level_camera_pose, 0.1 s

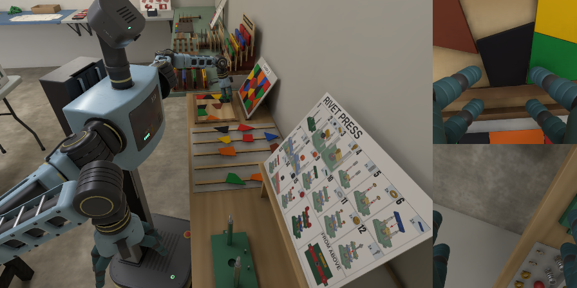R -183 517 255, -1 100 0, 87 0 50, 112, tips 19 -66 131, 19 66 131, -19 66 131, -19 -66 131. L 68 717 1319, 24 97 0, 2 0 100, 43, tips 18 30 131, 19 -29 131, -19 -29 131, -19 29 131. Base. Camera 747, 0 63 78, 100 0 0
R454629314499600500587500550112t500500500i500500500m500500500r500500500 L517679580524597500502500600043t500500500i500500500m500500500r500500500 B500500500

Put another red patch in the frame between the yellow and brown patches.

L517677580524597500502500600043
